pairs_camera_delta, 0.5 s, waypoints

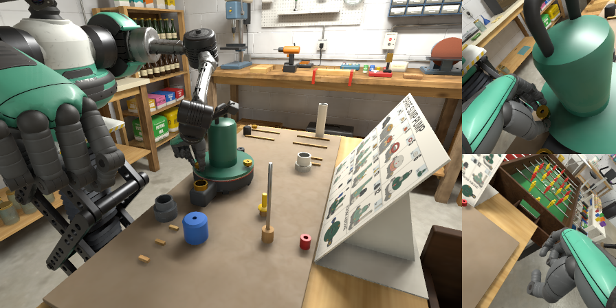R -143 33 240, 3 90 44, 94 13 -32, 14, tips 18 26 107, 17 68 108, 7 43 74, -10 41 66, -22 39 60. L -93 25 739, 12 82 57, 53 43 -73, 22, tips 15 -25 125, 24 -63 126, 5 -61 125, -9 -40 64, -21 -39 58. Base. Camera 1254, -3 -90 -43

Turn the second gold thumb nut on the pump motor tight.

R: position x=+0 y=-1 z=+1 grip=+1 thumb thumb_x=+0 thumb_y=+0 thumb_z=+0 index index_x=+0 index_y=+0 index_z=+0 middle middle_x=+0 middle_y=+0 middle_z=-1 ring ring_x=+0 ring_y=+0 ring_z=+0 little little_x=+0 little_y=+0 little_z=+0 | L: position x=+0 y=-1 z=+1 rotation rx=-1.0 ry=-26.4 rz=-12.7 grip=-21 thumb thumb_x=+2 thumb_y=-26 thumb_z=-8 index index_x=-2 index_y=+14 index_z=-5 middle middle_x=+0 middle_y=+11 middle_z=-5 ring ring_x=+0 ring_y=+0 ring_z=-1 little little_x=+0 little_y=+0 little_z=+0 | base forward=+0 left=+0 turn_left=+0.0
